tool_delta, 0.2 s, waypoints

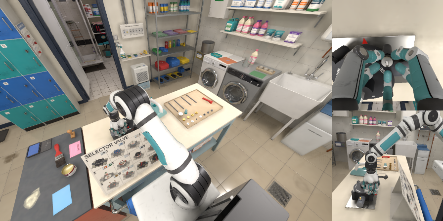R -355 761 532, 0 100 -1, -93 0 37, 35, tips 0 -24 146, 23 -7 146, 14 20 146, -16 23 147, -23 -7 147. Base. Head -33 44. Camera 856, 0 70 71, 100 0 0

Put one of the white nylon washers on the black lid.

R500500481500500500496t500502499i497501499m498496499r502497498l503501499 B500500500
